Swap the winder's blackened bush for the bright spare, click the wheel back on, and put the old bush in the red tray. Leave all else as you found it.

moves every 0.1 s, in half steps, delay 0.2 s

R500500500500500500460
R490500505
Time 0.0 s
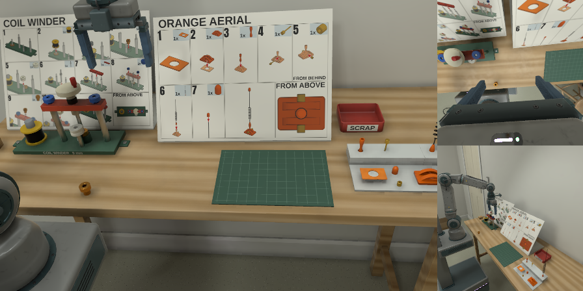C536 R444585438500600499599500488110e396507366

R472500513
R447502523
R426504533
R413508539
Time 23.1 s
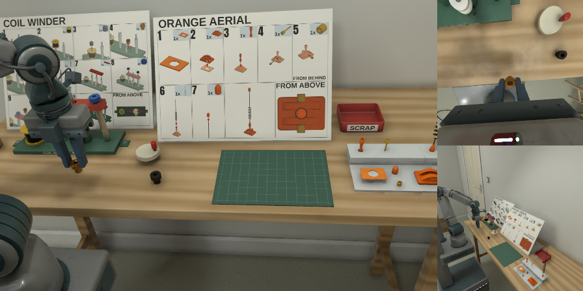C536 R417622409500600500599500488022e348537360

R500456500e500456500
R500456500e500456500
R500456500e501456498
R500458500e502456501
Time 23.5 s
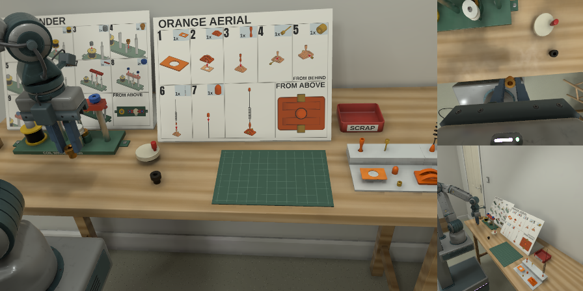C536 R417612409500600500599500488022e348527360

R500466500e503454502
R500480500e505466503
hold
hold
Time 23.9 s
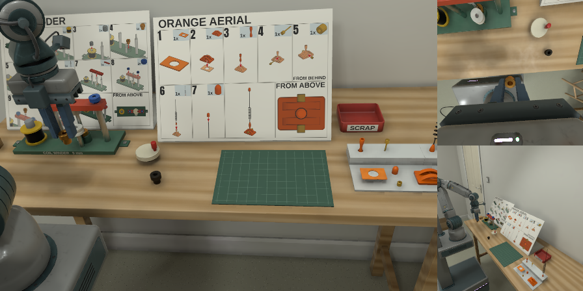C536 R417605409500600500599500488022e349518361

hold
hold
hold
R494494520
R488490545
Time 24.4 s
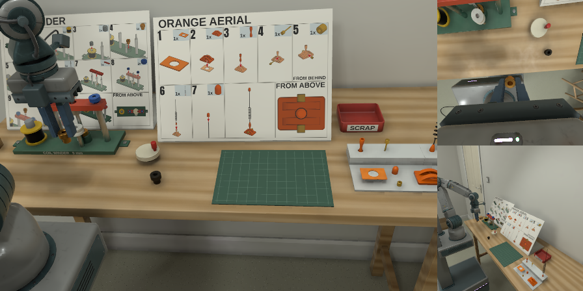C536 R417605409500600500599500488022e349518361

R481486574e528486520
R476482594e538482529
R471482605e547480535
R471482608e556478538
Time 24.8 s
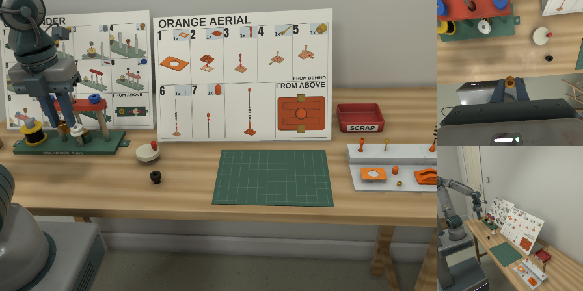C536 R414603421500600500599500488022e354515365

R471484608e566478542
R472486603e571482545
R475490586e561488542
R482496565e541494536
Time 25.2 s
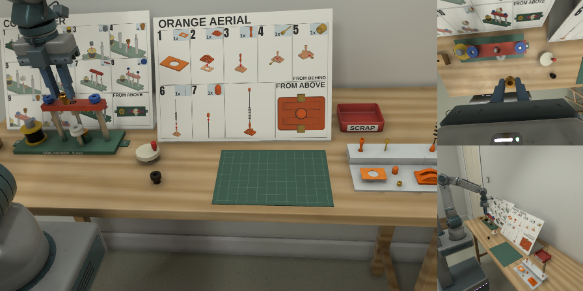C536 R407599444500600499599499488022e368511374

R492504535e519500526
R497510515
hold
hold
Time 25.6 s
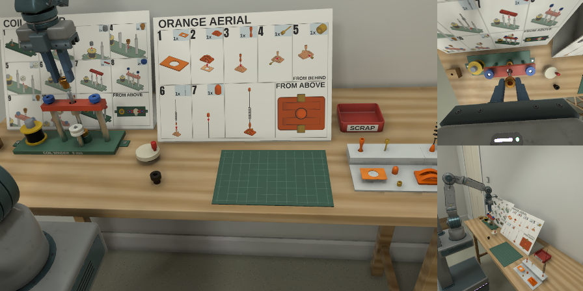C536 R404599456500600500599500488022e373510379

hold
R500512500
R500524500
R502528501
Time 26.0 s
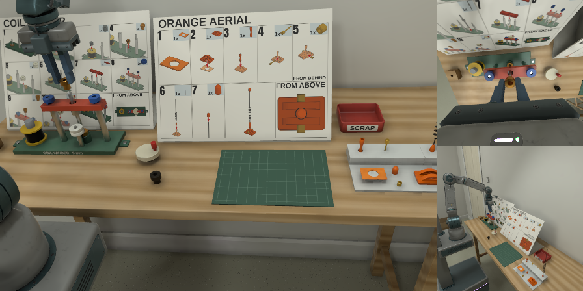C536 R404600456500600500599500488022e373511380

R502528501
R501528498
R500524500
R500520500
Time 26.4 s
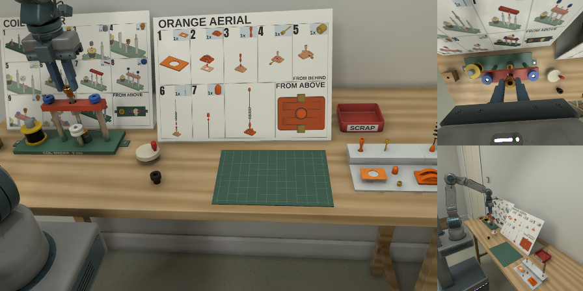C536 R404606456500600500599500488022e372511383

R500520500
R500518500
R500516500
hold
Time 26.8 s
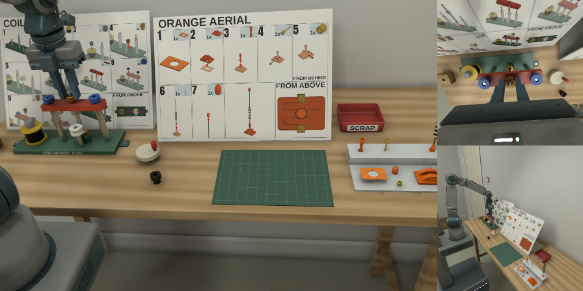C536 R404611456500600500599500488022e370512386

hold
R500502500500498500538
hold
hold
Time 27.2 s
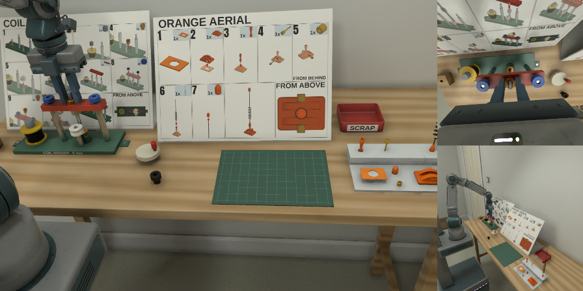C536 R404612456500600500599500488022e370513386

hold
R501498498
R500482500
R501464498
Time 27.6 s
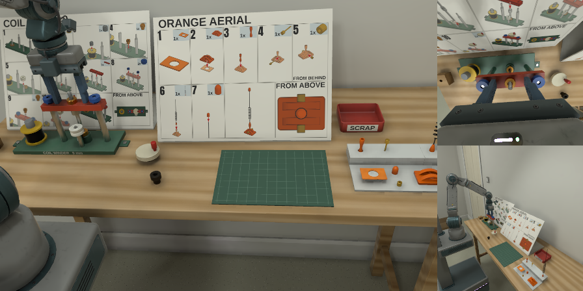C536 R404613456500600500599500489060e370513386

R507448497
R516446494
R540462483
R564482470
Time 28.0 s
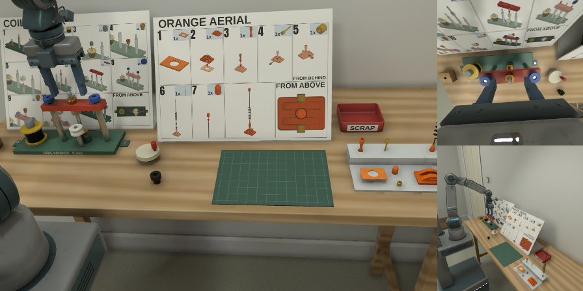C536 R405604456500600500599500489060e374510380

R581504462
R585522460
R580532464e554494497
R574536467e534500510
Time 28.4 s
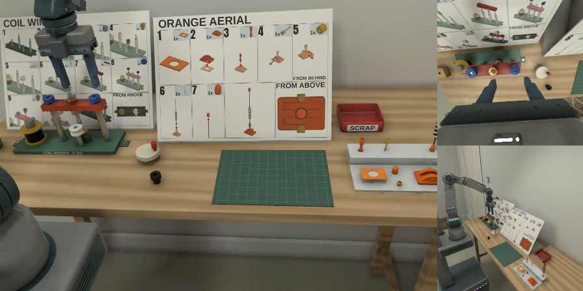C536 R419602449500600500599500489060e384508377

R568540468e498506537
R564546470e473514564
R562552473e475520579
R559562474e494522579
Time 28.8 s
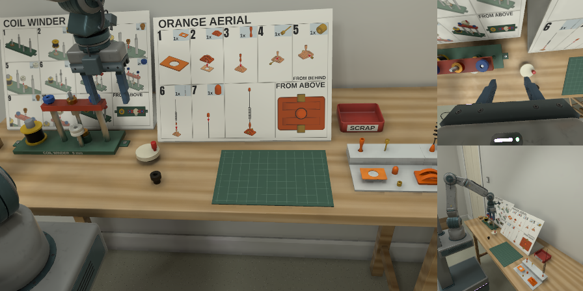C536 R435610441500600500599500489060e386509384

R550564477e511522571
R529556485e516520553
R510542495e510514537
R501528498e505510522
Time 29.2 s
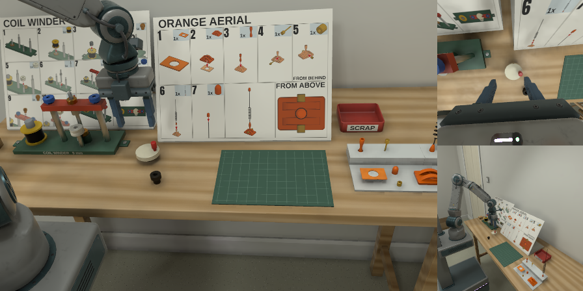C536 R446623436500600500599500489060e386514399

R502514501e503506514
R500504500e501504506
Re500502500
R500500500
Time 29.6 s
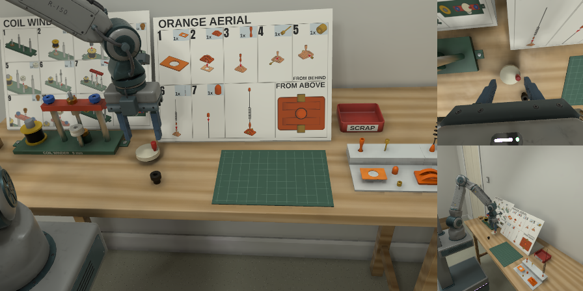C536 R447629436500600500599500489060e387515402

hold
R500504500499500502516
R500518500
R500532500
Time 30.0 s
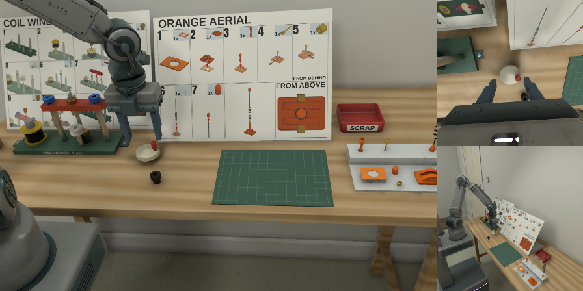C536 R447629436500600500599500489060e387516403

R500542500e501518539
R500546500e495526549
R500542500e491528547
R499530502e491524537
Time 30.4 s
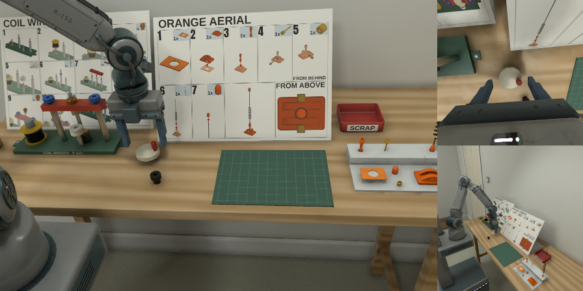C536 R447636436499600500599501489076e387520411

R500518500e490516527
R500510500e492510516
hold
hold
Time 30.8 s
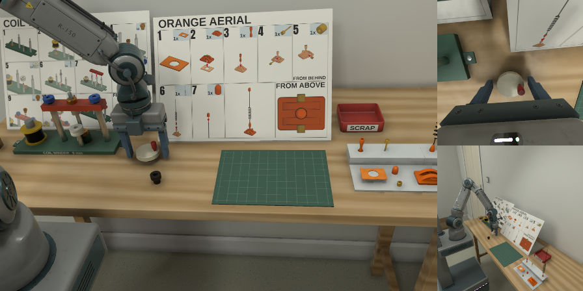C536 R447642436499600500599501489076e385524418

R500500500500500500460
R500500500500500500460
R500500500500500500460
R500500500500500500490
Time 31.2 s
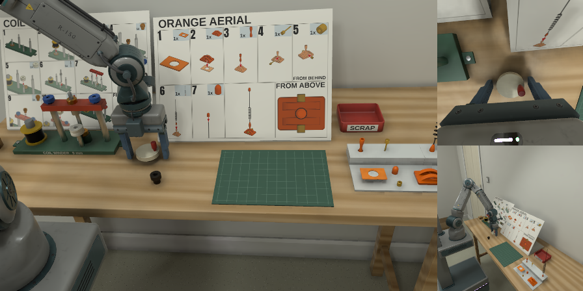C536 R447643436499600500599501489059e385524418

R500500500500500500490
R500500500500500500490
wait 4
R500478500
R497452501
R491426503
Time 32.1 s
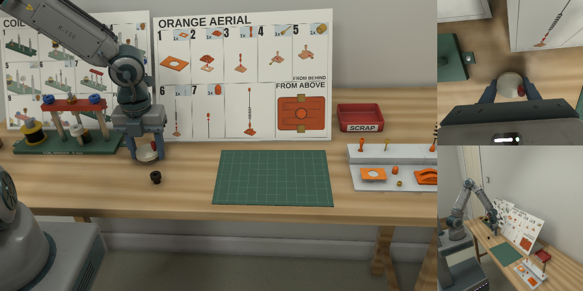C536 R447641436499600500599501489055e385523417

R480408509
R466400516
R452402524
R437412528e441490443
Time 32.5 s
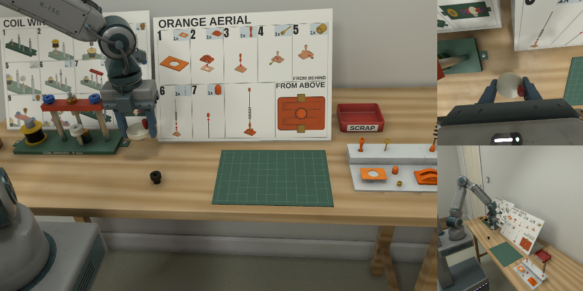C536 R443622438500600500599500489055e377517403

R426422533
R415436540
R408448543500500500500
R404464546e436520485
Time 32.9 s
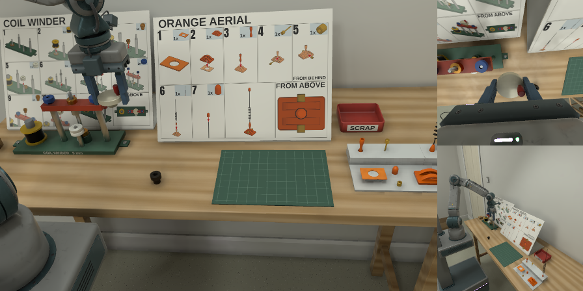C536 R427605445500600500599500489055e364516392

R405478544e443522492
R424494537e460518496
R446508525
R471514515
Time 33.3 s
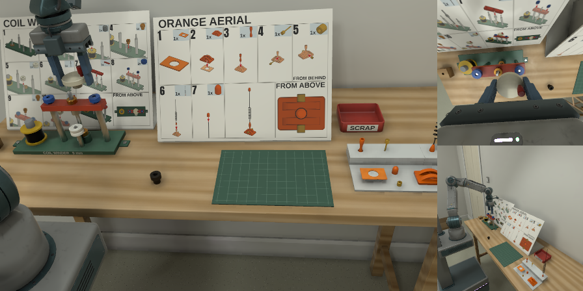C536 R408600454500600500599500488055e352520390

R490514505
hold
hold
R500500500
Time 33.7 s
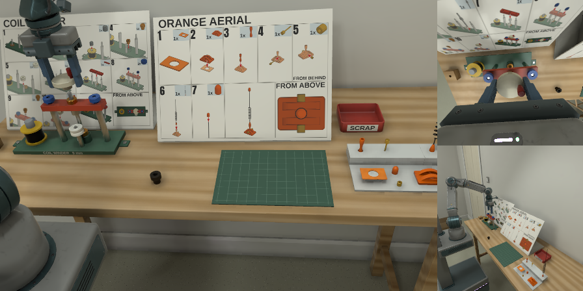C536 R404602456500600500599500489055e351521390

hold
R500502500
R502512501
R503520499
R500524500
R498522499
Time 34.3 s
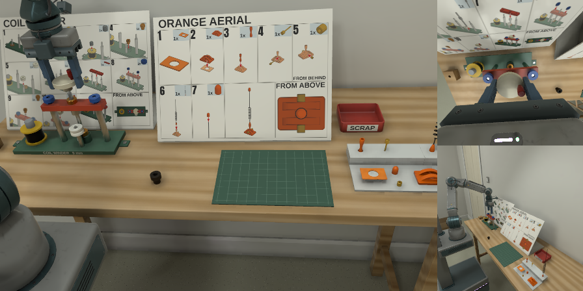C536 R404604456500600500599500489055e351522391

R500520500
R502516501
R500520500
R498526499
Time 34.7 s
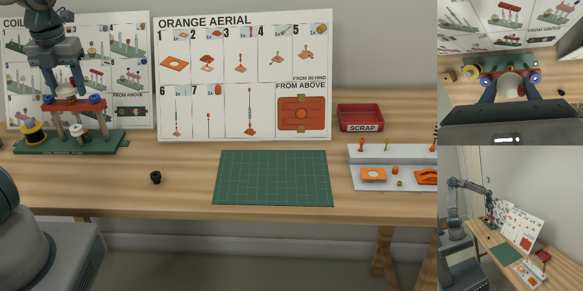C536 R404608456500600500599500488055e351522392

hold
hold
R498516499
R498506499
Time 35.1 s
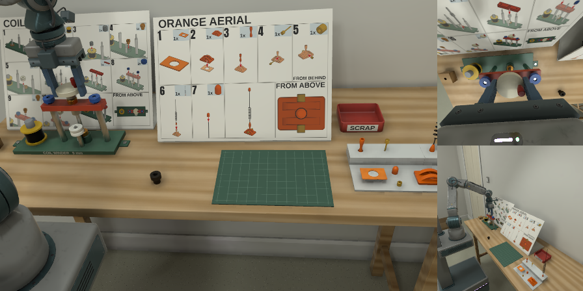C536 R405608456500600500599500488055e351522392

R498500499e492504502
R500496500e493504503
Re499500502
hold
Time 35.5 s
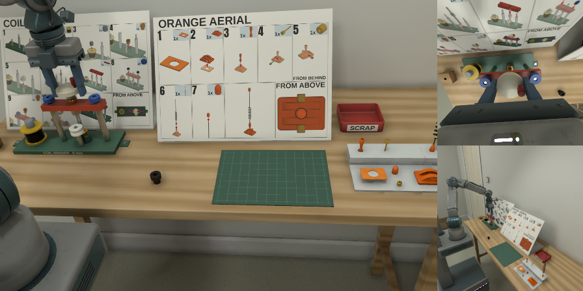C536 R404608456500600500599500489055e350523392

hold
hold
R500498500500500500518
hold
hold
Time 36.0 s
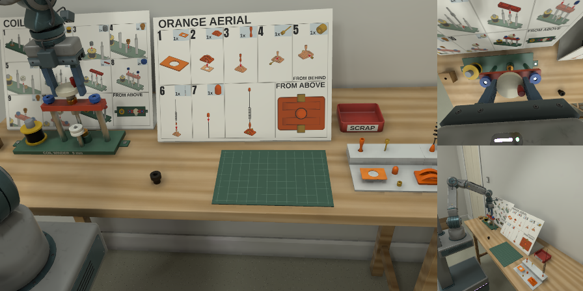C536 R404608456500600500599500488055e350522392

hold
R500488500
R500468500
R501448498
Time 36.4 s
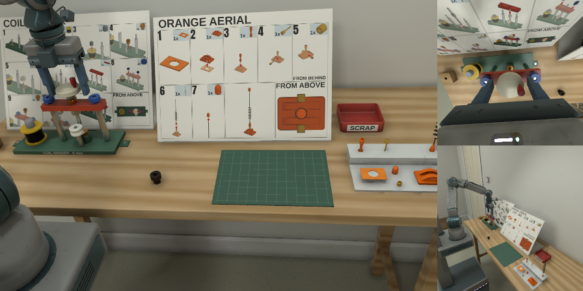C536 R404607456500600500599500488073e350522392

R502430497
R515430488e506490480
R532450473
R553480458
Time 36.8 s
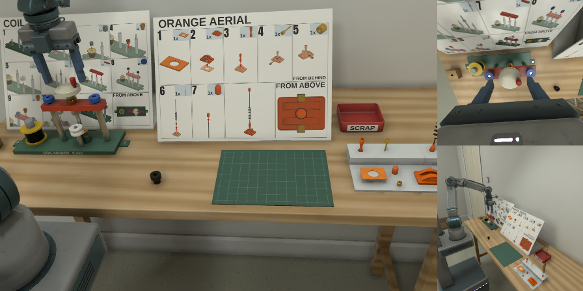C536 R405595456500600500599500489073e352520387

R570506443
R580526435e530486493
R580538435e532488499
R576548437e540484500
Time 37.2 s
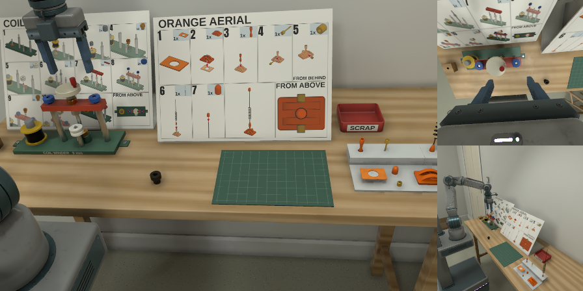C536 R417592446499600500599501489073e357516384

R575552439e550482499
R573556442e559480500
R570562443e570480498
R566566445498502499500
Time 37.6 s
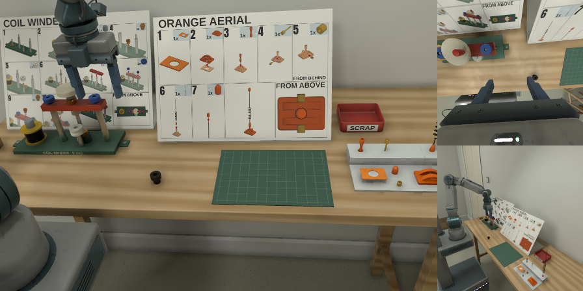C536 R434603432499600500599501489073e369512384

R564570448
R553564458
R533546474e574492476
R519534486
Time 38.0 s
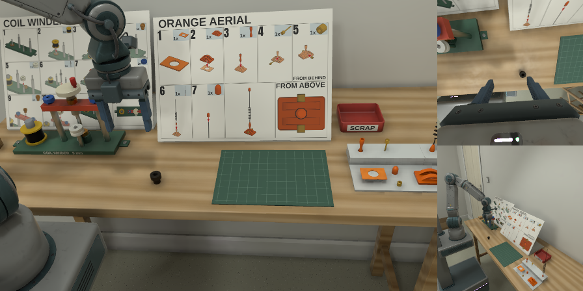C536 R448618420499600500599501488073e391508379

R515532491
R518532487
R516534486e497514557
R511540490e497518564
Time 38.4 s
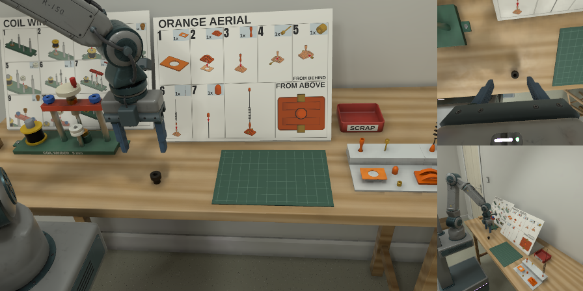C536 R452625417500600500599500488073e394509386

R508544495e502522568
R505534496e503518552
R502520497e499512531
R501508498e499506513
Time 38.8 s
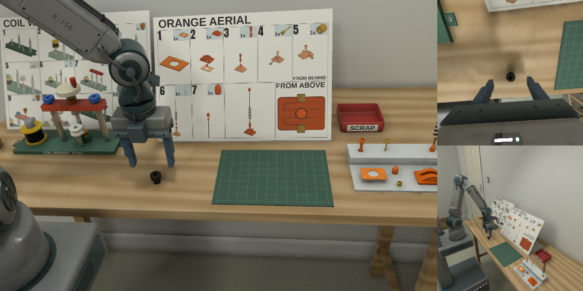C536 R454634415500600500599500488073e395514399

R500502500
hold
hold
R499512502500500500473
R499522502e504512527
